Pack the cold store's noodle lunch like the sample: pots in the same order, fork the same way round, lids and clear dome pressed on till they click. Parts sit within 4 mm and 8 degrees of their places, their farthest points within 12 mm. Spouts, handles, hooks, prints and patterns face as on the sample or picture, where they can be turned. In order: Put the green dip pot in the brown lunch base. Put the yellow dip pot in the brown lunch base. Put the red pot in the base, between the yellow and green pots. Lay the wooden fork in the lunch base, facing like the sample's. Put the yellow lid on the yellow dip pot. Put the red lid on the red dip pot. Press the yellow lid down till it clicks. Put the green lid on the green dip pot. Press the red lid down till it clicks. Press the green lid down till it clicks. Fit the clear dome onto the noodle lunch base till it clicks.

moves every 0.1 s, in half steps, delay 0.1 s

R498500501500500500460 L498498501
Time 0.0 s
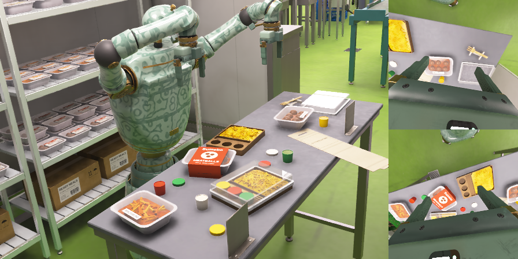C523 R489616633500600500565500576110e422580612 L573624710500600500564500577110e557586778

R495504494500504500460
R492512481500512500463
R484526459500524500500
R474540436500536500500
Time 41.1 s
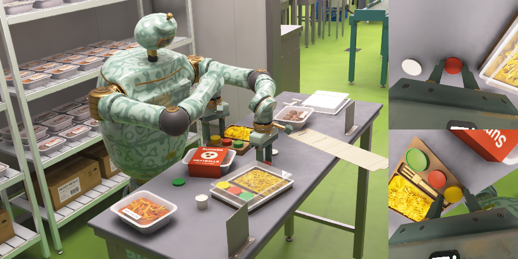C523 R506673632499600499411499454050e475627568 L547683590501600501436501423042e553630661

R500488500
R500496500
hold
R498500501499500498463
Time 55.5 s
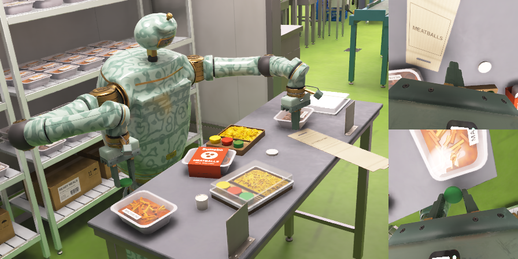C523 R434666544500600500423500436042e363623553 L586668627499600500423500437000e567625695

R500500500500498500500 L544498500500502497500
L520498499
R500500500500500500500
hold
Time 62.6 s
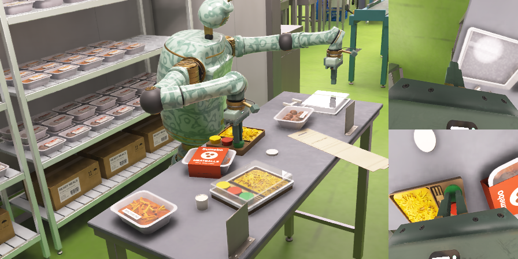C523 R526673619500600499446500416013e455623609 L650667749501600500445501417000e606625804

R499536498
hold
hold
R499522498 L503506492
R502508499 L506512487
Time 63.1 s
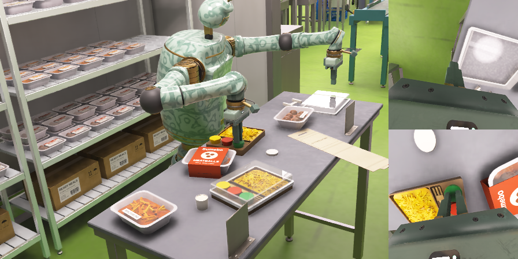C523 R526673619500600499446499416013e455623609 L650668749500600500445501417000e606625804

R510488509 L506512487
R525468520 L503510490500502500500
R545466538 L501506497
R562480555500502500487
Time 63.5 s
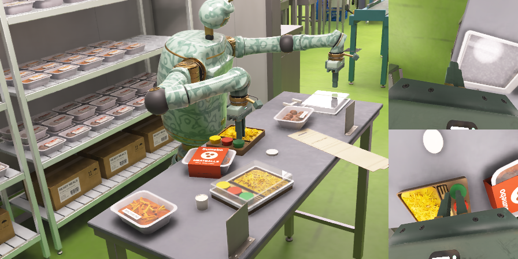C523 R532668624499600500446500416013e463623607 L651671747500600501444501417000e606627802

R575492565
R580498567e608490490
R581500569e609490498 L498500501
R579498570
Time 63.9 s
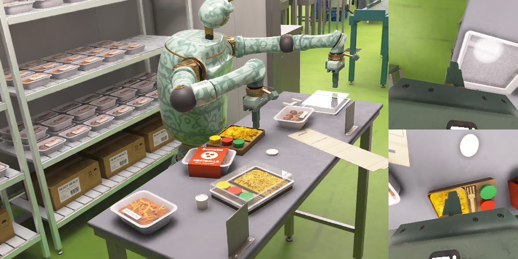C523 R550667638499600500446499416000e487621604 L651671746500600501444501417000e606627802

R579500570502502499500
R581500569
R581500569
R581500569
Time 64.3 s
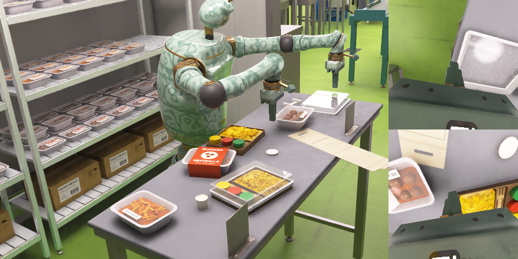C523 R568667654498600500445499417000e512622610 L651671746500600501444501417000e606627802

R580500567
R580500567501502497500
R581498569
R581500569
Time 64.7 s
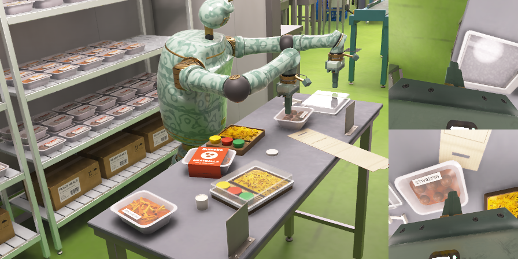C523 R586667669499600500444499417000e532621622 L651671746500600501444501417000e606627802

R580500567
R580498567499502498500
R580498567
R579500566
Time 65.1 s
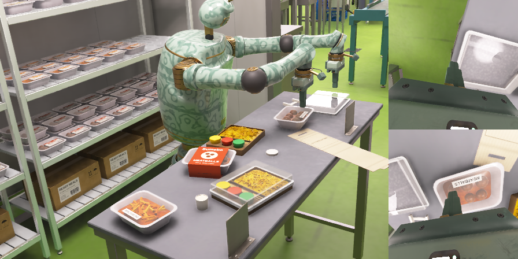C523 R602667682499600499443499418000e544620635 L651671746500600501444501417000e606627802

R570506558
R557512546
R537514528
R517514511
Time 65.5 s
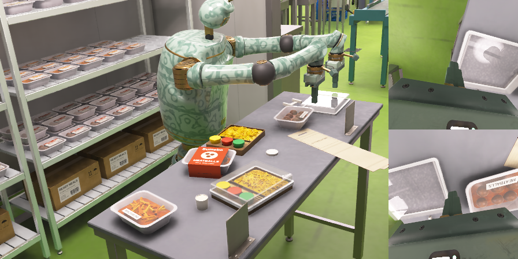C523 R616669694499600499443499418000e555619654 L651671747500600501444501417000e606627802

R504510500
hold
R500498500
hold
hold
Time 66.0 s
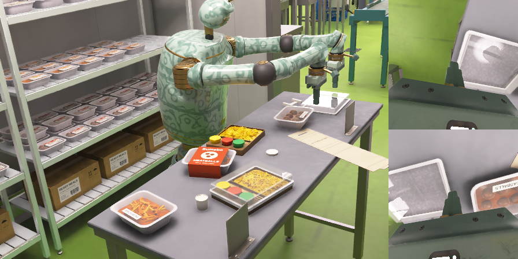C523 R617671695500600499443499418000e556621657 L651671747500600501444501417000e606627802

hold
R499508498500502500500 L498508501
R499520498 L498520501
R497530499 L498530501
R497534499 L497534499
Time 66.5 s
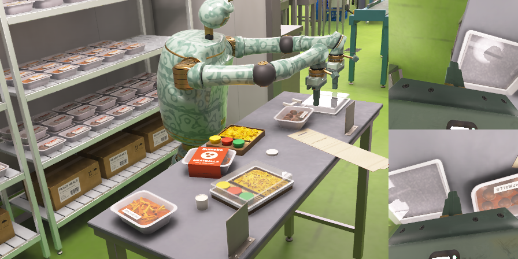C523 R617673695500600499443499418000e556622657 L651673747500600501444501417000e606629802

R501530502 L497530497
R502522506 L496520495
R504512509 L493510492
R506502510 L489502489
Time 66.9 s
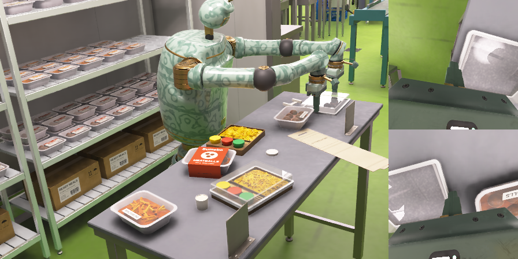C523 R617680695500600499443499418000e556626657 L651680746500600501444501417000e606632802

R506498509 L492498490
R503498507 L494498491
R503498507
hold
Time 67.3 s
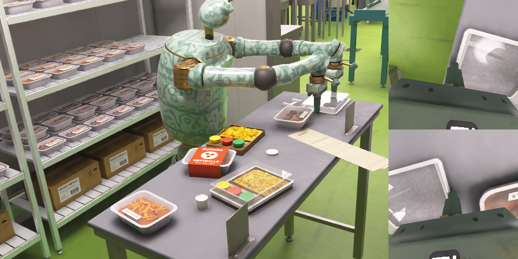C523 R618680696499600499442499418000e557626660 L650680745500600501444501417000e606633801

hold
hold
R499490503 L497490497
R499478503 L497478497
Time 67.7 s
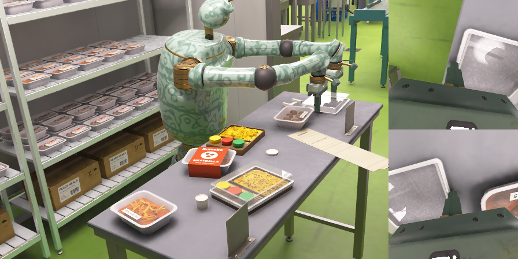C523 R619680697499600499443499418000e557626660 L649680744500600501444501417000e606633801

R499460503 L497462499500500500500
R498448501 L495450498
R491448495 L488448492
R482454486e491482476 L477454485500498500500
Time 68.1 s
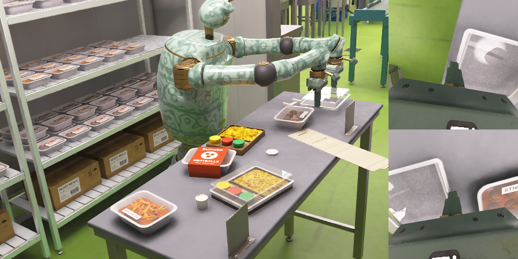C523 R619673697500600499443499418000e557622660 L649673744500600501444501417000e606628801

R464468469500496500500 L457470472501496502500
R449484453501494502500 L439484459501494502500
R442492445503492501500 L430492452500492500500
R437494443502492499500 L426494449498492501500
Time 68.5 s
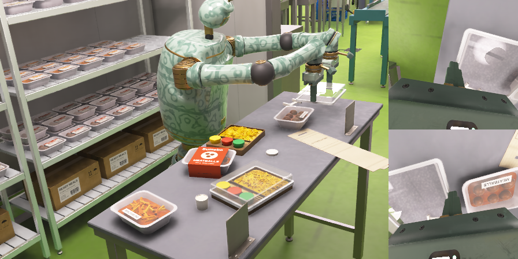C523 R612666690500600499445499417000e553619650 L641666738500600501446501416000e607624800

R434496442500494500500 L425498450498494501500
R434496442499494503500 L425496450500494500500
R437496443501492502500 L426496449501492502500
R437496443501492502500 L426498447501492502500
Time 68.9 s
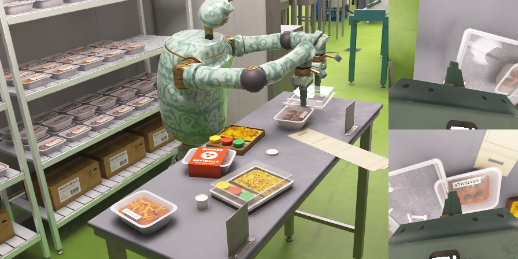C523 R598666678500600499449499414000e542619633 L624666727501600501451501413000e607621796

R434496442501492502500 L424498448500492500500
R435496444500492500500 L425496450498492501500
R437496443500492500500 L425496450498494501500
R436496441501492502500 L425496450498494501500
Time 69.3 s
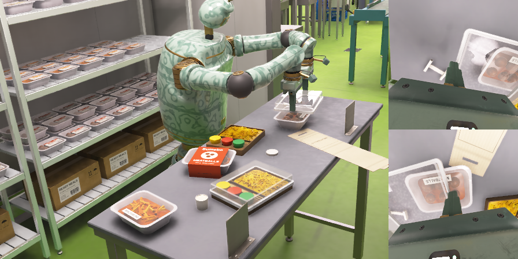C523 R584665665500600500455500411000e529619620 L608665715501600501457501410000e606618786

R436496441501492502500 L425498450501492502500
R435496444498492501500 L426498449501492502500
R435496444498492501500 L426496447498494501500
R438498445501492502500 L425496450498494501500
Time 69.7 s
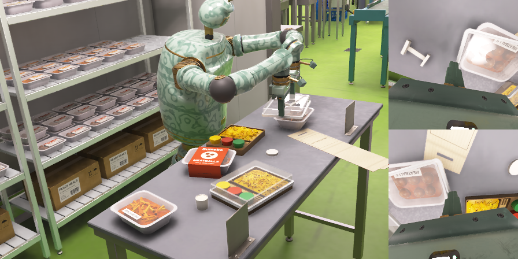C523 R571665652500600500460500408000e513618611 L592665703500600501462501407000e604614774

R438498445501494502500 L427496451500492500500
R444496449500494500500 L433498455500494500500
R458496463500494500500 L450498466498496501500
R472498477 L468498478498496501500
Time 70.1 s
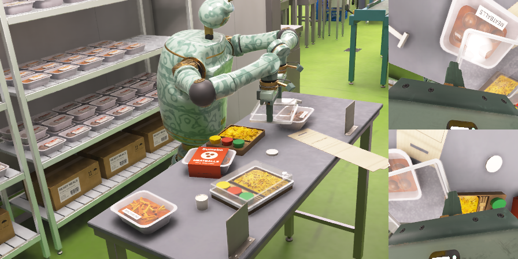C523 R556664639500600500465500406000e493619605 L574664691501600501467501406000e597610759

R486498491 L486498491
hold
hold
hold
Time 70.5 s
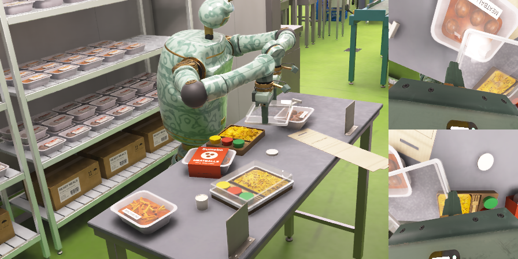C523 R554664637499600500466500406000e491619605 L572664689500600500469500405000e596610757

hold
hold
B499500499
B498499496
B498498494
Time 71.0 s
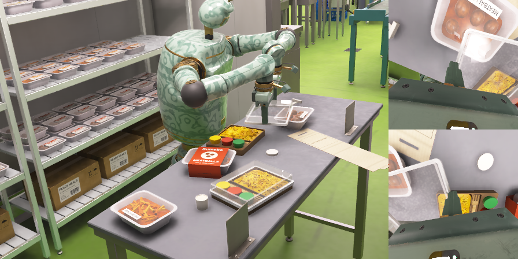C523 R554664637499600500466500406000e490619605 L572664689500600500469500405000e596610757

B497497491
B496496489
B495495487
B494495486
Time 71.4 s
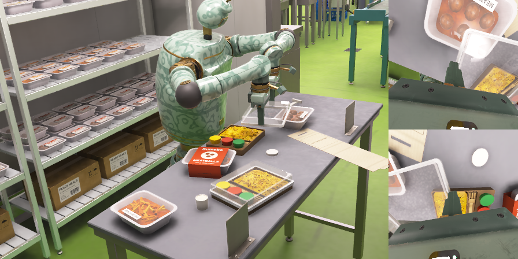C523 R548664634499600500463500407000e483619604 L568664686500600500466500406000e594610752

B493495485
B493495484
B494494483
B494494484
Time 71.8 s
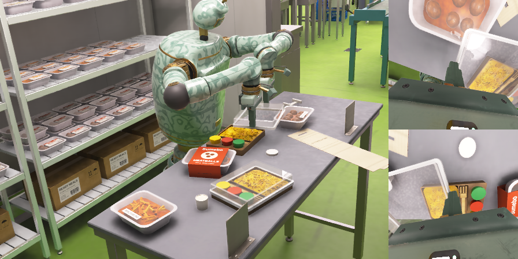C523 R539664630499600500459500409000e472619603 L561664681500600500461500408000e590610745

B494495485
B494496486
B495496487
B496496489
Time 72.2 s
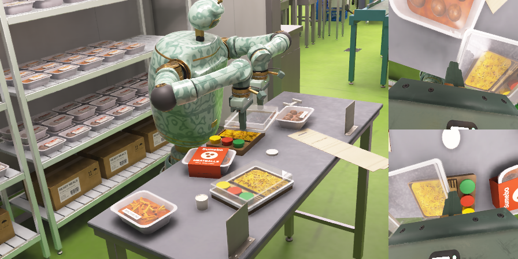C523 R531664627499600500455500411000e464619602 L555664677500600500457500410000e588610741

B497497492
B497498494
B498499496
hold
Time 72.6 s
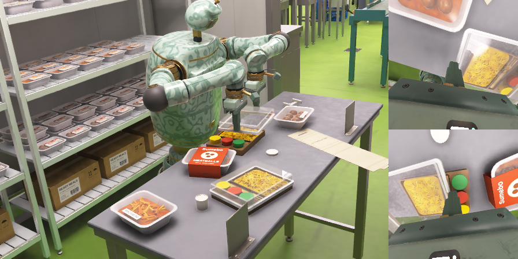C523 R526664625499600500452500412000e458619602 L551664674500600500455500411000e585610737

B499499497
B497497493
B496496490
B495496487
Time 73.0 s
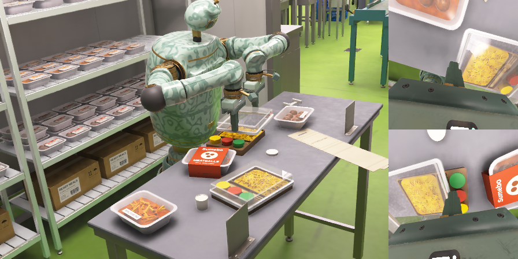C523 R523664624499600500451500413000e454619602 L549664672500600500453500412000e584610735

B494495485
B494495485
B495495486
B495496488
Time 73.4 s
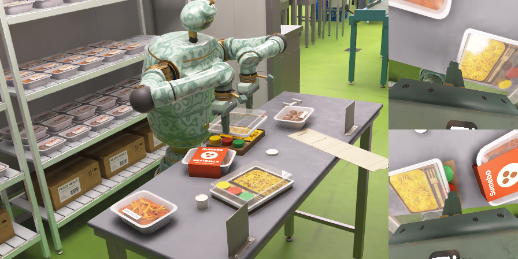C523 R515664622499600500448500415000e446619603 L543664669500600500450500413000e581610730

B496497491
B498498495
hold
hold
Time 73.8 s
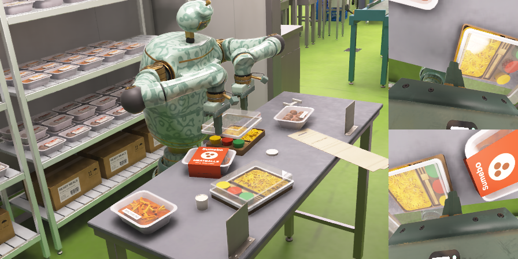C523 R509664620499600500445500416000e440619603 L538664667500600500447500415000e578610727

hold
hold
hold
hold
R498502501 L499502503
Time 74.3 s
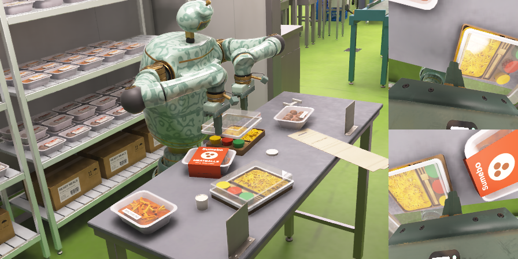C523 R509664620499600500445500416000e440619603 L538664666500600500447500415000e578610727

R497506499 L501506504
R497512499 L501512504
R498514504 L499514503
R498512504500502500500 L501512502500502500500
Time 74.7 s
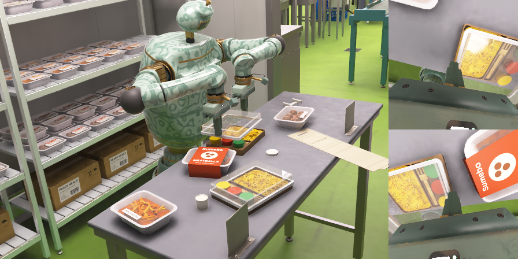C523 R509666620499600500445500416000e439620603 L538666667500600500448500415000e579612727

R499506503 L498508501
L498504501
R498500501
R498500501
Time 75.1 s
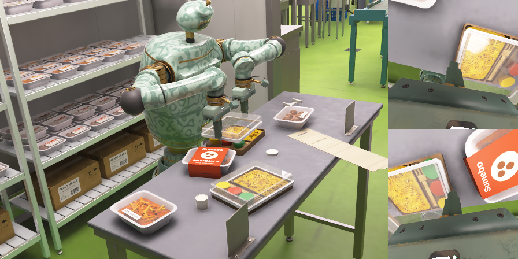C523 R508668620499600500444500417000e439620603 L539668667500600500447500415000e579613727

hold
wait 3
R507502495 L506498498
R512504489502498499500 L513500494501500497500
R512512486503498498500 L513506491503498498500
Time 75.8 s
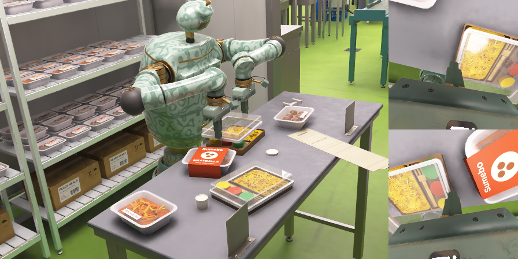C523 R509668620499600500444500417000e440620603 L539668667500600500447500415000e579613727

R509522489504500499500 L510512490506498498500
R505524494506500501500 L505514494506500501500
R504520499507500503500 L503512498505500504500
R503514501 L502510499504500502500
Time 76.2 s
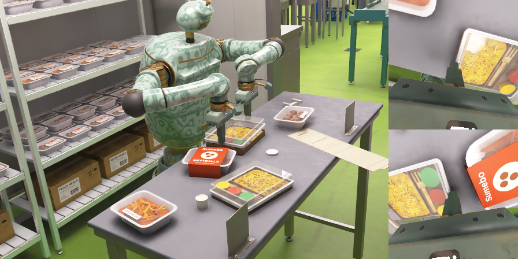C523 R511672617499600504445503416000e441622603 L542670665501600504447504415000e578614725

R499510503502500499500 L499510498
R498506508502500499500 L497506502
R498502511 L496502508
R499500513499500498500 L496502508
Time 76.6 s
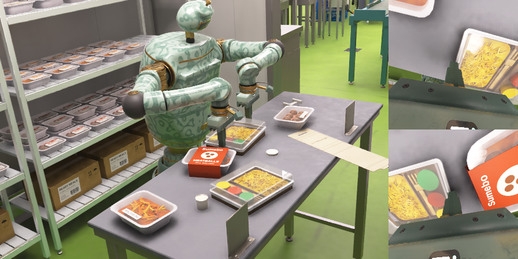C523 R511675617498600506445504417000e441623603 L542673665500600506447505415000e577616725

R500500510496500498500 L495506506496500498500
R498502508496500498500 L495510503493500497500
R500504507495500496500 L497514502492500499500
R500506507496500498500 L496512501
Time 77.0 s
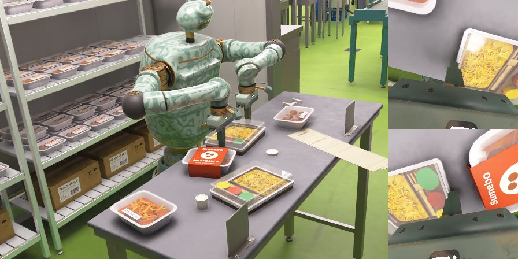C523 R511676618500600503445502417000e440624603 L542674667501600504447504415000e579617726

R499506506 L496508501497500499500
R501508504500500500500 L497506499
hold
hold
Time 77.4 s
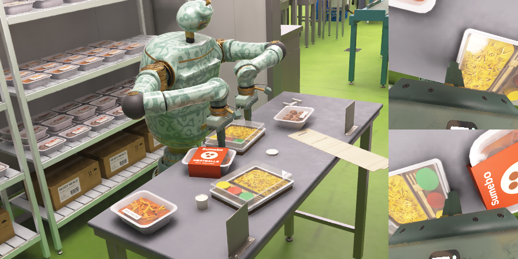C523 R511677618501600501445501417000e440624603 L542676667502600501447502415000e579618727

hold
R499508506 L496506498
R499510506 L497510499
R499516506 L497514499
R501518504 L497514499
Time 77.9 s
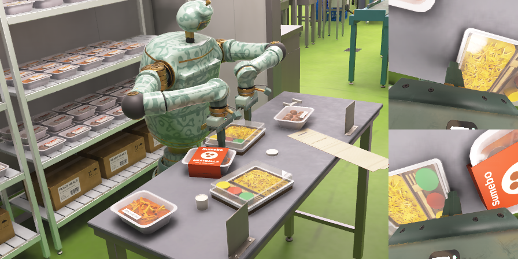C523 R511677618501600500445501417000e440624603 L542677667502600501448502415000e580619727

R501522504 L497516500
R501524504 L497518500
hold
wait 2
R498520504 L498514501
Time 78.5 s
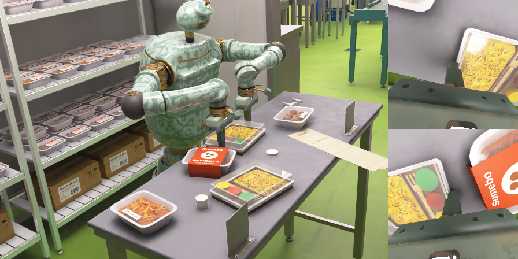C523 R511677618501600500445501417000e440624603 L542677667502600500448501415000e580619727

R498512501 L500508503
R495498496 L504492509
R490480490 L509472516
R485450481 L513444522
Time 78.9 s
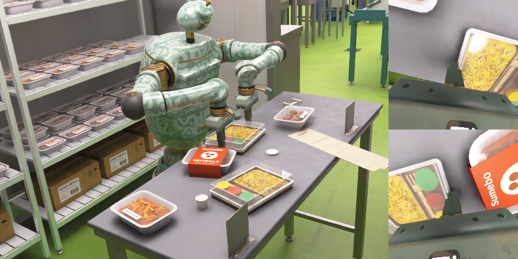C523 R511676617501600501445501417000e440624603 L542676668502600501448502415000e580619728

R480424475 L516426530
R475418464 L522420538
R474424459500500500540 L524426542501500502540
R479444466 L518444533
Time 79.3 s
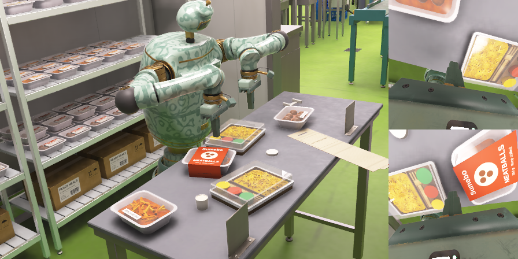C523 R506661611501600502445502417000e435619604 L547660675502600500448501415000e583608734

R487464478 L513464522
R492484489 L508484511
R498496497
hold
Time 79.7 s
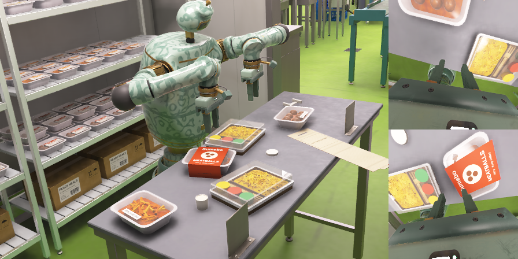C523 R503654606501600502445502417040e432616604 L549653679501600501448501415040e586602740

hold
hold
hold
hold
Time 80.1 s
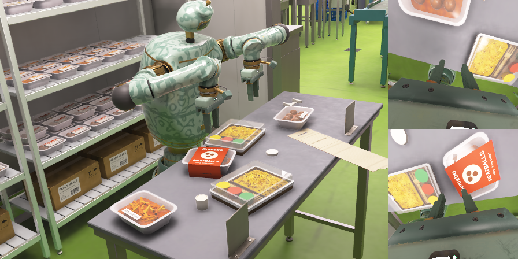C523 R503654606501600502445502417040e433616604 L549653679501600501448502415040e585602740

hold
hold
hold
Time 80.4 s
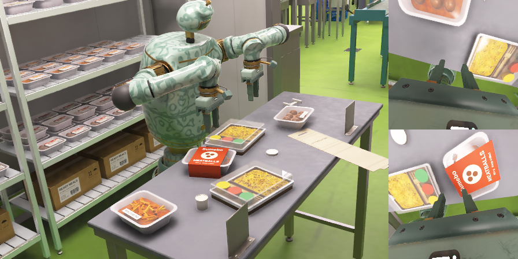C523 R503654606501600502445502417040e433616604 L549653679501600501448502415040e585602740

hold
L498498501
done
